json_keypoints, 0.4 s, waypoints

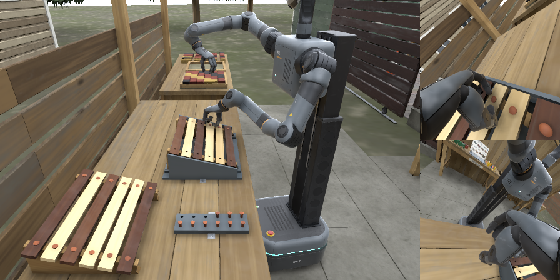R 418 -420 291, 0 1 -100, -77 64 1, 43, tips 17 17 124, 26 77 125, 6 76 125, -15 77 121. L 465 -90 83, 21 -2 -98, -71 69 -17, 12, tips 17 -26 107, 26 -66 109, 6 -44 72, -13 -40 63. Base. Camera 692 1239 702, -15 -87 -47, -99 17 -1
{"right": {"points": [418.3, -420.4, 411.4, 442.3, -439.5, 291.2, 394.0, -399.5, 291.6], "thumb": [16.7, 17.3, 123.8], "index": [26.2, 76.6, 124.6], "middle": [5.6, 76.4, 124.5], "ring": [-15.2, 76.5, 121.2]}, "left": {"points": [439.6, -86.9, 200.3, 454.1, -79.0, 80.3, 476.5, -100.8, 85.8], "thumb": [16.8, -26.3, 107.3], "index": [25.7, -65.8, 108.7], "middle": [5.6, -43.6, 71.6], "ring": [-13.2, -40.3, 63.4]}, "base": [0.0, 0.0, 0.000]}

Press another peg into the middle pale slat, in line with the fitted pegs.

{"right": {"points": [418.2, -420.4, 411.2, 442.1, -439.5, 291.0, 393.8, -399.5, 291.4], "thumb": [16.7, 17.4, 123.8], "index": [26.2, 76.8, 124.6], "ring": [-14.9, 76.1, 121.1]}, "left": {"points": [441.3, -86.3, 194.6, 451.3, -74.0, 74.8, 472.7, -94.5, 78.2], "thumb": [16.6, -28.0, 107.2], "index": [25.5, -65.3, 108.3], "middle": [5.6, -43.7, 74.0], "ring": [-13.3, -40.3, 65.6]}}
